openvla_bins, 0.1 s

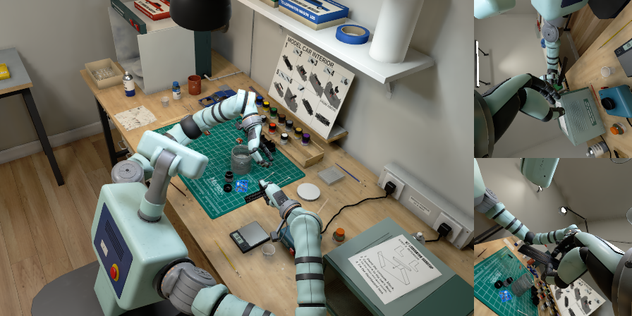R 79 104 1177, -33 2 94, -38 -92 -11, 8, tips 14 24 91, 15 53 92, 5 37 56. L 100 10 1210, 66 70 26, 32 -58 75, 16, tips 13 -25 105, 21 -53 105, 5 -53 105. Base. Camera 1889, 3 -75 -66

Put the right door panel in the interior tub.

128 128 128 128 128 128 16 128 128 128 128 128 128 128 128 128 122 133 123 117 120 133 49 128 128 128 128 128 128 128 128 128 128 128 128
